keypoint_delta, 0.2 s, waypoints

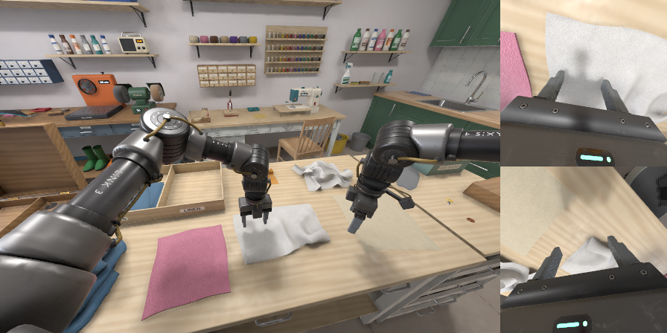R 336 449 351, 0 100 0, -50 0 -86, 86. L 18 540 405, 0 100 1, 98 -1 18, 69. Base. Camera 1448, 0 57 82, 100 0 0

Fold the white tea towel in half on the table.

R554487511480500507516499491 L478510475499501499499500499 B500500500
